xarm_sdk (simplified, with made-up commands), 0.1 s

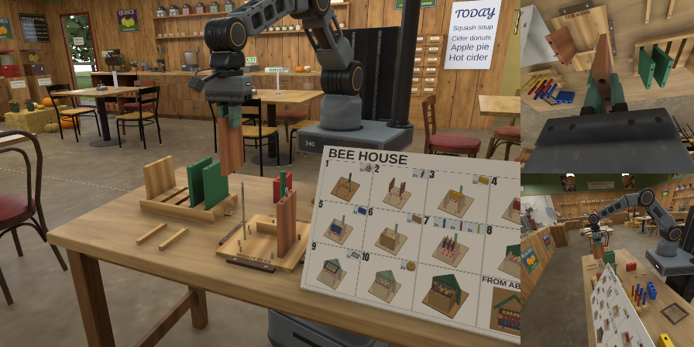R 606 -10 307, 0 0 -100, 23 -97 0, 13. Base. Camera 1210 562 468, -74 -59 -33, -62 78 -3
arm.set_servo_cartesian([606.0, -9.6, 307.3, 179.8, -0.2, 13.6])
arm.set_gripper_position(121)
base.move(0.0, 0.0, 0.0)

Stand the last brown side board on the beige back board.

arm.set_servo_cartesian([610.5, 14.6, 303.5, 180.0, -0.2, 13.6])
arm.set_gripper_position(67)
